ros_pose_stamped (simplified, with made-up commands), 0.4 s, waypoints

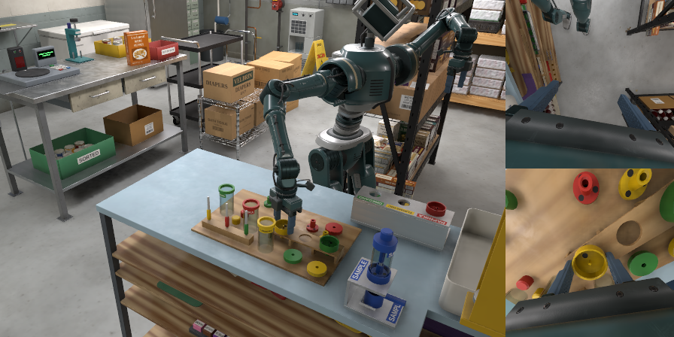R 253 -688 57, 0 0 -100, 99 -12 0, 58. L 304 246 351, 0 0 -100, -1 100 0, 110. Base. Camera 1022 -1518 861, -66 59 -47, 66 75 1
right_pose: {position: {x: 0.2533, y: -0.6881, z: 0.0569}, orientation: {x: -0.749, y: -0.663, z: 0.002, w: 0.001}}
right_gripper: {position: 0.0584}
left_pose: {position: {x: 0.3038, y: 0.2463, z: 0.3509}, orientation: {x: -0.005, y: 1.000, z: 0.000, w: 0.002}}
left_gripper: {position: 0.1100}
base: {forward: 0.0000, left: 0.0000, turn_left: 0.000}

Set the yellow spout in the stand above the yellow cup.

right_pose: {position: {x: 0.2665, y: -0.6732, z: 0.1169}, orientation: {x: -0.750, y: -0.661, z: 0.002, w: -0.004}}
right_gripper: {position: 0.0557}
left_pose: {position: {x: 0.3036, y: 0.2467, z: 0.3516}, orientation: {x: -0.001, y: 1.000, z: 0.000, w: 0.000}}
base: {forward: 0.0005, left: 0.0000, turn_left: 0.000}
